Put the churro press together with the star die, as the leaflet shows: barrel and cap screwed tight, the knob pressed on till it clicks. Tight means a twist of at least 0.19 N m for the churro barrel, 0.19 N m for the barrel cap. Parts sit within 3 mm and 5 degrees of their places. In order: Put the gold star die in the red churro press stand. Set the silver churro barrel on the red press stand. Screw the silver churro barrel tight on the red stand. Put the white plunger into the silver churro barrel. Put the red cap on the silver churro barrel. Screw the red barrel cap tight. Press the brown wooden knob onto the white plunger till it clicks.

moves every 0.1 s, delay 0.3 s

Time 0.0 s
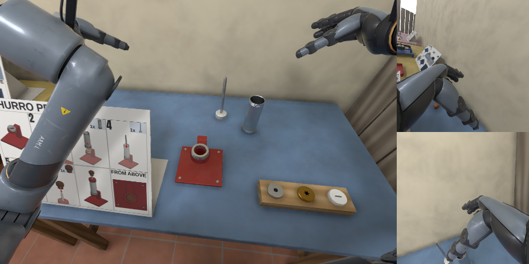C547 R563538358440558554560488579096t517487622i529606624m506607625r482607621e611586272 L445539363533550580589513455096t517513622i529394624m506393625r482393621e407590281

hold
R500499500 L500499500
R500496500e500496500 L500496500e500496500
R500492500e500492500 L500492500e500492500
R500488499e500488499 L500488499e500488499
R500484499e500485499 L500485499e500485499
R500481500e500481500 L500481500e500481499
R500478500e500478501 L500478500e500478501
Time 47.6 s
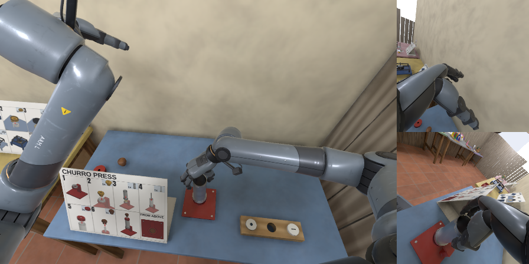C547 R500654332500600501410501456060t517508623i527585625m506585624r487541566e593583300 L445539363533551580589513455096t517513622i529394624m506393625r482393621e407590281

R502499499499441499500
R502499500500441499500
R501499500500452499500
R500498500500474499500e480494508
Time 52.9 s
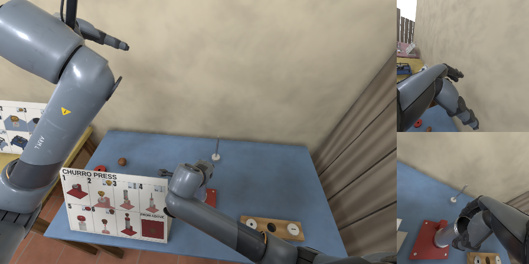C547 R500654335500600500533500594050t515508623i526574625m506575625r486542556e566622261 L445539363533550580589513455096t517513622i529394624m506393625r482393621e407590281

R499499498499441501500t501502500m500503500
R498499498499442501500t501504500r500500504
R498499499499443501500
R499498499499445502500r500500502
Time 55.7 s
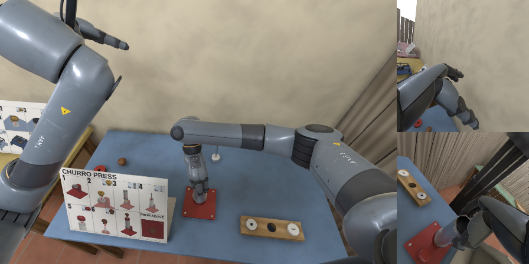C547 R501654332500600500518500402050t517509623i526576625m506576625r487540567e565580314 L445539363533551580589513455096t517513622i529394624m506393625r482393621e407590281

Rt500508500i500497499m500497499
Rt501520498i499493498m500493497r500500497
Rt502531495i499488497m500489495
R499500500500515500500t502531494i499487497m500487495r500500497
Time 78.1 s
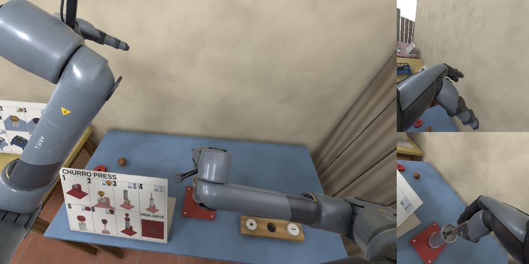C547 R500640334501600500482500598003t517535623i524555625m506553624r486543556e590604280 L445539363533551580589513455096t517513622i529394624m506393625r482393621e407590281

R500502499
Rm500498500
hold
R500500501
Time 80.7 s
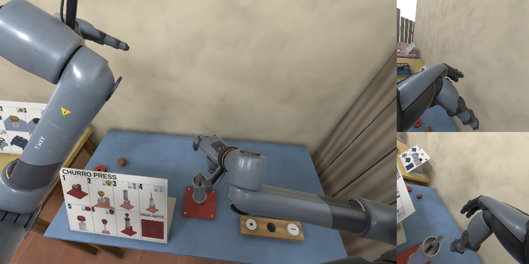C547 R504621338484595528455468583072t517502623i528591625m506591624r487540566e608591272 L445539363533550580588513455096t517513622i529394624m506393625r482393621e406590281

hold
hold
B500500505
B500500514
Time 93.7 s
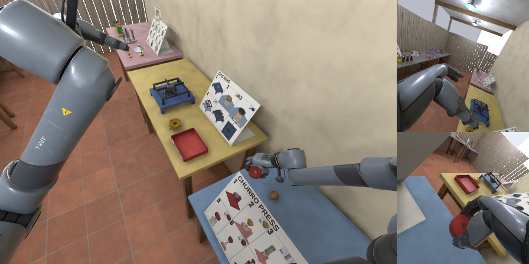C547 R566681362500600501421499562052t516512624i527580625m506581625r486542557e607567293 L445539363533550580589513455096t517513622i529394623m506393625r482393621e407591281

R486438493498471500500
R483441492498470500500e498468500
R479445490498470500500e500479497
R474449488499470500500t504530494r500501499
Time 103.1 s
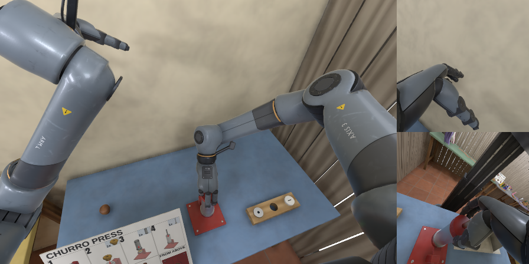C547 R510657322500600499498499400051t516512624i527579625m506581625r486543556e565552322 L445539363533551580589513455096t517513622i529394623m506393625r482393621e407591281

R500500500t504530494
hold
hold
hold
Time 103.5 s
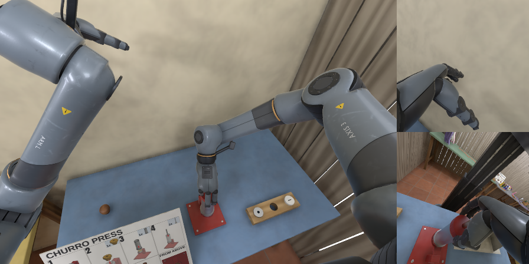C547 R510657322499600499498499400051t516512624i526579625m506581625r486543556e565552322 L445539363533551580589513455096t517513622i529394623m506393625r482393621e407590281

R500495500
R500491500
R500492500
hold
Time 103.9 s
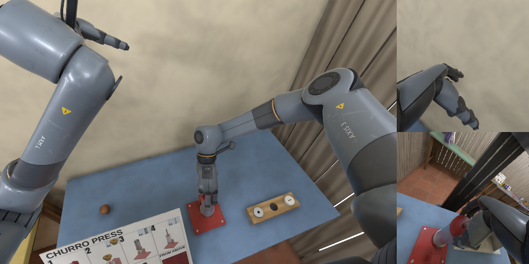C547 R510657322500600499498499400051t516512624i526579625m506581625r486543556e565552322 L445539363533551580589513455096t517513622i529394623m506393625r482393621e407590281

hold
hold
hold
hold
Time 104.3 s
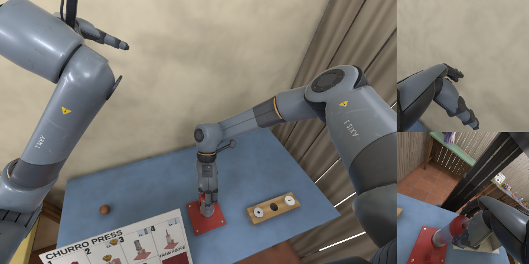C547 R510654323499600500498500400051t517513624i527580625m506582625r486543556e566550322 L445539363533551580589513455096t517513622i529394623m506393625r482393621e407590281

R500501501
R500501501
hold
hold
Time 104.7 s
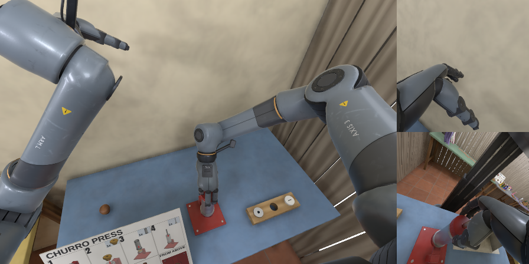C547 R510655322500600499498499400051t517513624i527580625m506582625r486543556e566551321 L445539363533551580589513455096t517513622i529394623m506393625r482393621e407590281

hold
hold
R500493500
R500485500
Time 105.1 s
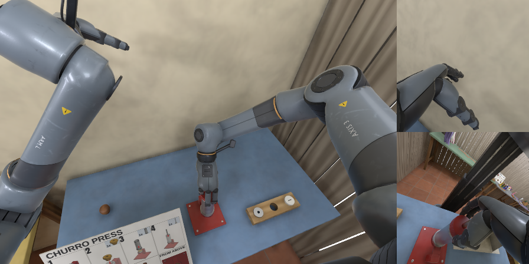C547 R510655323499600499498499400051t517513624i527580625m506582625r486543556e566551322 L445539363533550580589513455096t517513622i529394623m506393625r482393621e407590281

R500481500
R501482499
R500481500
R500482500
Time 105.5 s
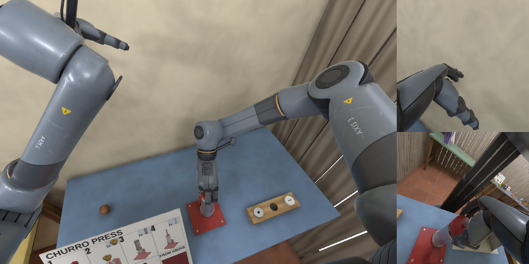C547 R510650323500600499498499400051t517513624i527580625m506582625r486543556e567547321 L445539363533551580589513455096t517513622i529394623m506393625r482393621e407590281

R499483500
R500485500t502529494i499486498m500483496
R500490500
hold
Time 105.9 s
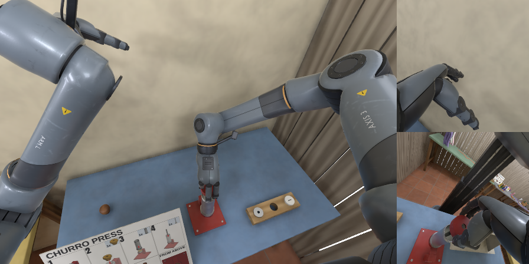C547 R510642323499600500498500400051t517513624i527580625m506582625r486543556e569543321 L445539363533551580589513455096t517513622i529394623m506393625r482393621e407590281

hold
hold
hold
hold
hold
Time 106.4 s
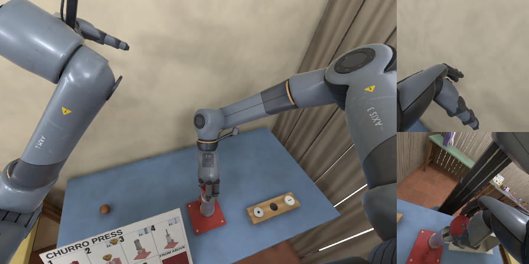C547 R510640323500600499498499400051t517513624i527580625m506582625r486543556e570541320 L445539363533551580589513455096t517513622i529394623m506393625r482393621e407590281

R500499499
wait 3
R500501500
R501503500
R501504499
R500505499
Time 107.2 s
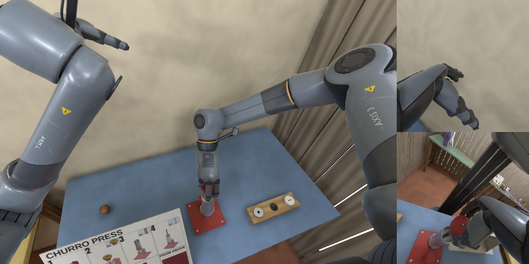C547 R510640323500600499498499400051t517513624i527580625m506582625r486543556e570541320 L445539363533551580589513455096t517513622i529394623m506393625r482393621e407590281

R500505500
R500504500
R500504500
R500505499t501529494i500486498
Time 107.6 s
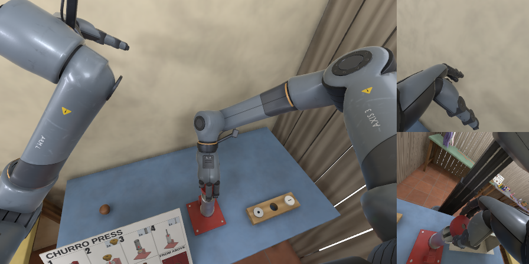C547 R510642323500600499498499400051t517513624i527580625m506582625r486543556e569543321 L445539363533551580589513455096t517513622i529394623m506393625r482393621e407590281

R500505499
R500504500
R500504500
R500505500
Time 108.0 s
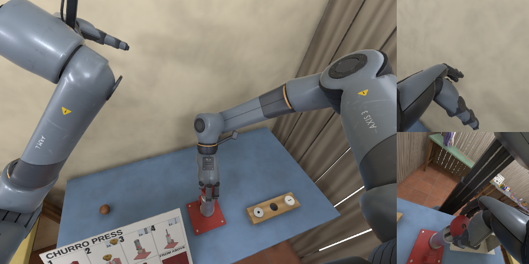C547 R510644322500600499498499400051t516513624i527579625m506582625r486543556e569544321 L445539363533551580589513455096t517513622i529394623m506393625r482393621e407590281

R500505500
R500504500
R500504499e494499501
R500505499e496500501
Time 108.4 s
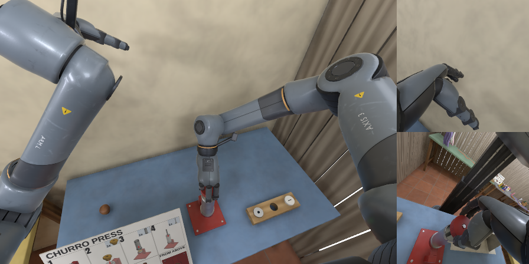C547 R510646322500600499498499400051t516513624i526579625m506582625r486543556e569545321 L445539363533551580589513455096t517513622i529394623m506393625r482393621e407590281

R500505500
R500505500
R500505500
R500505500
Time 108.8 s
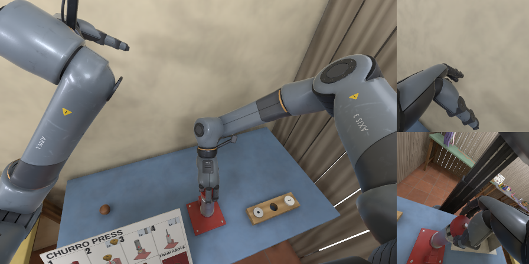C547 R510649322500600499498499400051t516513624i526579625m506582625r486543556e567547321 L445540363533551580589513455096t517513622i529394623m506393625r482393621e407591281

R500504500
R500504499
R500505499
R500505500t504529494i500486498
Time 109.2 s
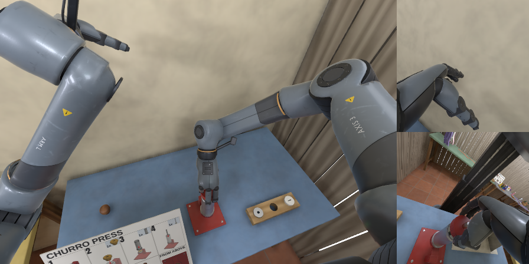C547 R510651322500600499498499400051t516513624i526579625m506582625r486543556e567548321 L445540363533551580589513455096t517513622i529394623m506393625r482393621e407591281

R500504500
R501504500
R501505500
R500505499
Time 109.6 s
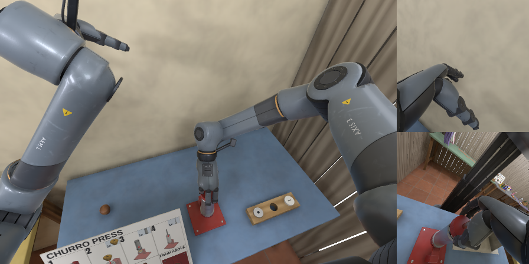C547 R510653322500600499498499400051t517513624i527579625m506582625r486543556e566549322 L445540363533551580589513455096t517513622i529394623m506393625r482393621e407591281

R500505499
R500504500
R500504500
R500504500
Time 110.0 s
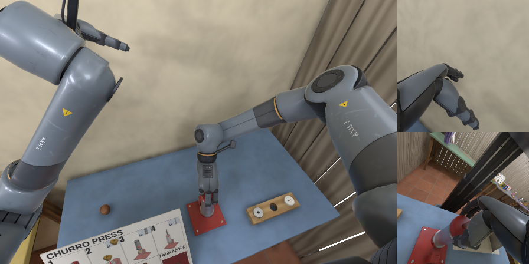C547 R510656322500600499498499400051t517513624i527579625m506582625r486543556e566551322 L445540363533551580589513455096t517513622i529394623m506393625r482393621e407591281

R500505500
R500505499
R500499500
R500499500
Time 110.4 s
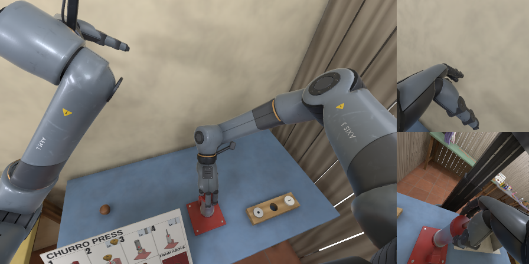C547 R510657323500600499498499400051t517513624i526579625m506582625r486543556e565552322 L445540363533551580589513455096t517513622i529394623m506393625r482393621e407591281

hold
hold
hold
hold
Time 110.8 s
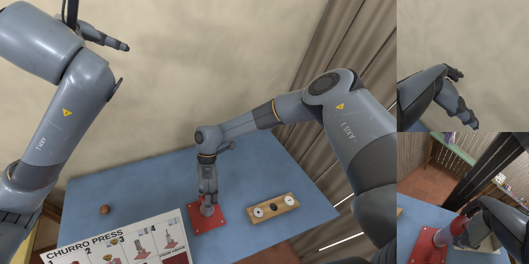C547 R510657322500600499498499400051t517513624i526579625m506581625r486543556e565552322 L445540363533551580589513455096t517513622i529394623m506393625r482393621e407591281

R500492500
R500484500
R500477500
R499473499
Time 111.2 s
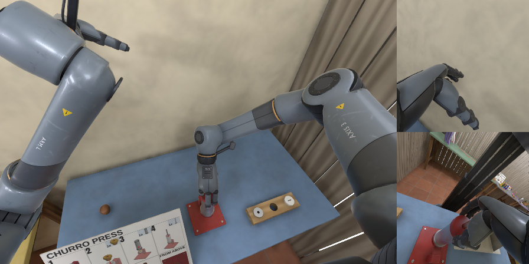C547 R511656322500600500498500400050t517513624i526579625m506582626r486543556e566552321 L445540363533551580589513455096t517513622i529394623m506393625r482393621e407591281

R500478499t501517495i499487498m500486497
R499479499t500511497i499489498m500490498
R500505500t500510497i499490498m500492498
Rt499509497i499493498m500493498
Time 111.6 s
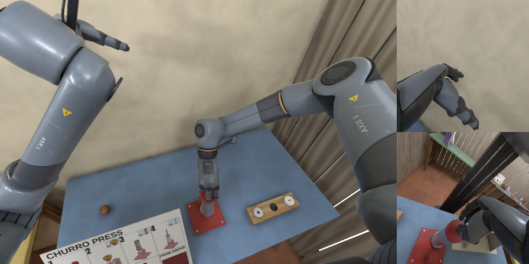C546 R510647323500600500498500400006t520541618i525564623m506563621r486543556e568545321 L445540363533550580589513455096t517513622i529394623m506393625r482393621e407591281

Rt499508497i499493498m500493499
Rt499508497i499492498m500493499
Rt500509497i499490498m500492499
R499500501t500510496i499490497m500492498
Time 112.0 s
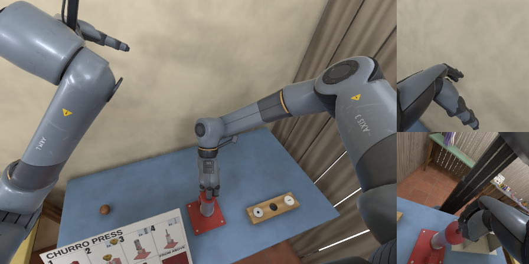C547 R511648322500600499498499400000t520547617i525558622m506557621r486543556e568546321 L445540363533551580589513455096t517513622i529394623m506393625r482393621e407591281

Rt500511495i499489496m500492497
Rt500512495i499488496m500491497
hold
R498501502500500500500t500511495m500492497
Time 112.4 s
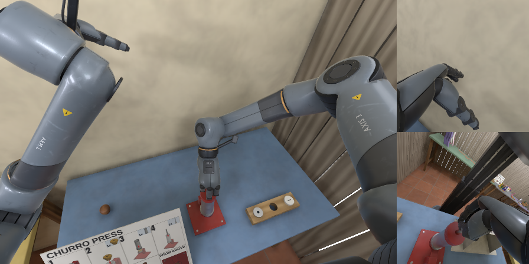C546 R511648322499600499498499400000t520548618i524557623m506554622r486543556e568546321 L445540363533550580589513455096t517513622i529394623m506393625r482393621e407591281

R498502503t499499500i500498499m500502500r500499502
R497502504501499500500t497475505i502517501m500521503r500499505
R497502504501498500500t497460506i502524502m500534503r500497507
Rt497459504i503528501r500499506
R499501500500499500500t499474499m500516499r500499505
R500501499500499500500t500490499i501509499m500506499r500500504
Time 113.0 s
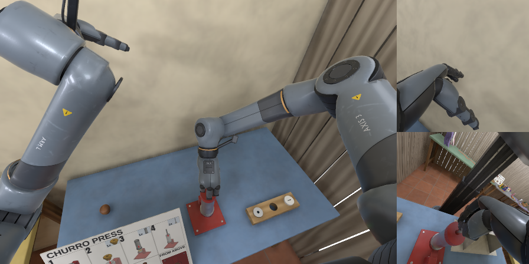C546 R510648322499600500499500400012t519537622i525566625m506566624r487542560e567546322 L445540363533550580589513455096t517513622i529394623m506393625r482393621e407591281

R499506499
R498511500
R498515501500501500500t500501500 L501500500
R498515502501502499500
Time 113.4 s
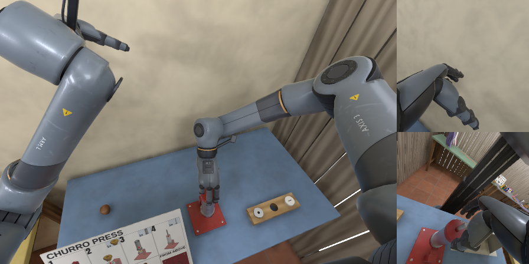C547 R510649322499600500501500400068t517504623i527588625m506589624r487541566e567547321 L445540363533551580589513455096t517513622i529394623m506393625r482393621e407591281

R499515500
R499513500501501500500 L499500500
R500508499
hold
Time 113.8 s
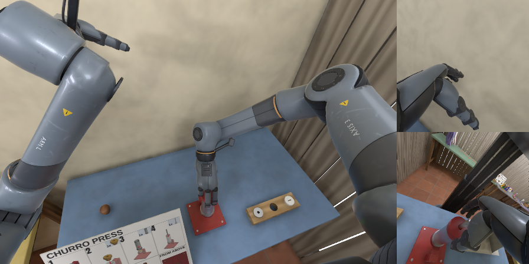C547 R509655323500600500499500400068t517504624i527589625m506589624r487541567e565552322 L445540363533551580589513455096t517513622i529394623m506393625r482393621e407591281

hold
hold
Rt500503500i500498500m500497500
Rt500505500i500496500m500495500
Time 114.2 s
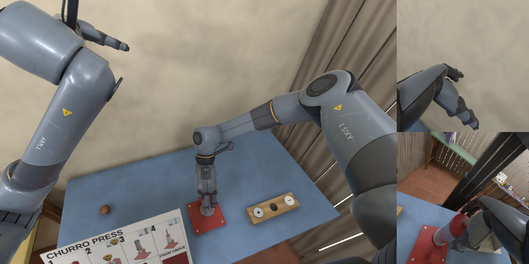C547 R509658323500600501499501400068t517505624i527589625m506589624r487541567e564553322 L445540363533551580589513455096t517513622i529394623m506393625r482393621e407591281

Rt500505500i500496500m500495500
Rt500505500i500496500m500495500
Rt500505500i500496500m500495500
Rt500504500i500496500m500499500
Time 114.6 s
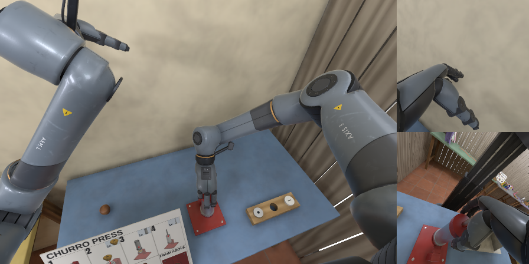C547 R509658323500600501499501400059t517509624i527585625m506584624r487541567e565553322 L445540363533551580589513455096t517513622i529394623m506393625r482393621e407591281

Rt500499500i500495500m500501500
Rt500505500i500498500m500497500
Rt501516498i500493499m500491498r500500497
Rt502527495i499488498m500487497
Rt502529494i499486498m500486497r500500497
R500499500500504500500t502530494i499485498m500484497r500500497
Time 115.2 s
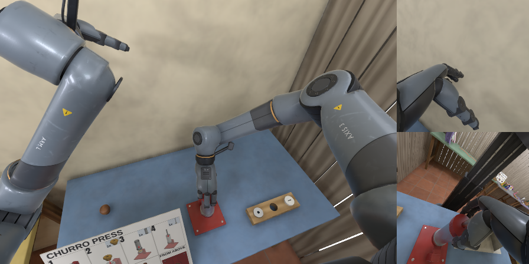C547 R509658323500600501499501400054t517512624i527582625m506582624r487541566e564553322 L445540363533551580589513455096t517513622i529394623m506393625r482393621e407591281

R499499500500524500500i499484498r500500497
R497500500500545500500r500500497
R498500501500555501500r500500497
R498500501500558501500e543495484
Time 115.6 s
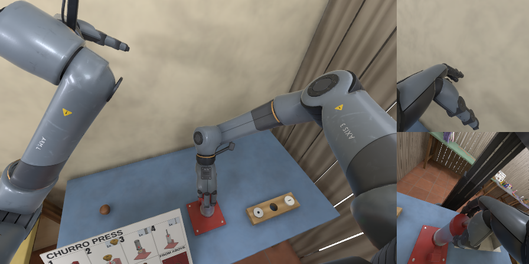C547 R509658323501600501484501401052t517513623i527581624m506582624r487541562e568553321 L445540363533551580589513455096t517513622i529394623m506393625r482393621e407591281

R498500501500559500500t501530494r500501497
R498500501501558500500
R497500501501558501500
R497500502501558501500r500501499
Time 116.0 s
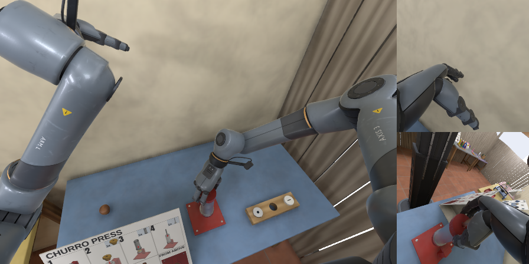C546 R508658323501600500416501446052t517513624i527581624m506581624r487541559e585551315 L445539363533551580588513455096t517513622i529394623m506393625r482393621e406591281

R498500502501557501500
R497500503501557501500i499487499m500486497
R497499503501558501500e500518499
R498500503501558500500
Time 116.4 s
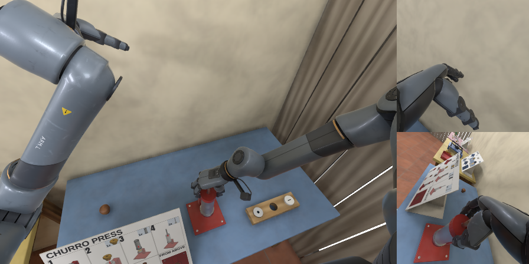C546 R508658323501600499404501529052t517512624i527580625m506581624r486542557e593548310 L445539363533550580588513455096t517513622i529394623m506393625r482393621e406591281

R498500503501557499500
R498500503501557499500e477536509
R498500503501558500500e471537509
R498500502501558500500
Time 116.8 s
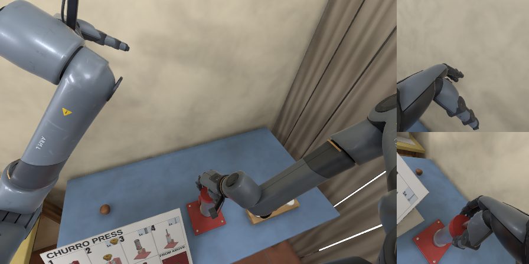C546 R508658323500600499460501592052t516512624i526579625m506580625r486543557e592558310 L445539363533550580589513455096t517513622i529394623m506393625r482393621e407591281

R499500502501557499500e469541501
R499500502500553499500t505532493i499488498 L501500501
R499500501500534499500
hold
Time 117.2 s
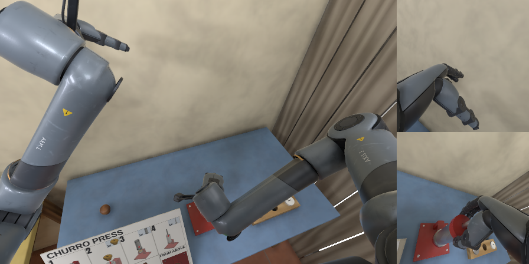C547 R508658323499600499543501590052t515512624i526579625m506581625r486543557e580575312 L445540363533551580589513455096t517513622i529394623m506393625r482393621e407591281

hold
hold
Rt503523496i499490498m500489497 L500500499
R499500501500499500500t501508500i500497500m500496500
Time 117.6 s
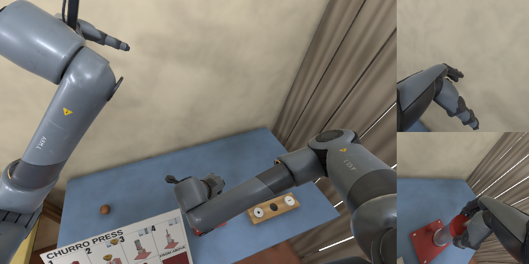C547 R508658323500600499568501573052t516513624i527580625m506581625r486543557e576581311 L445540363533551580589513455096t517513622i529394623m506393625r482393621e407591281

R499500501500498500500t500499500i500501500m500501500
R499499501500495500500t500499500i500501500m500501500
R498500500500476500500t500499500i500502500m500502500e508482505
R498500500500456500500t500499500i500502500m500502500
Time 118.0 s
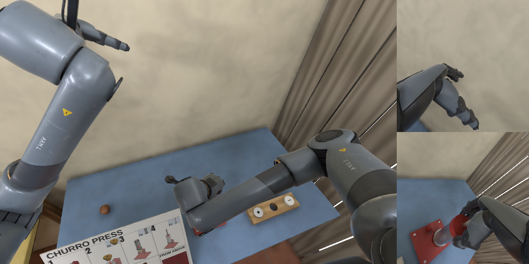C547 R508658323500600499567501574054t516511624i527581625m506582625r486543557e576581311 L445540363533550580589513455096t517513622i529394623m506393625r482393621e407591281

R500500499500446500500t500494500i501505500m500505500r500499502e527461503
R501500498500442501500t501493500i501505500m500506500r500499505
R502500498499441501500m500503500r500499505e530458494
R502500498499441500500t501499500r500499506
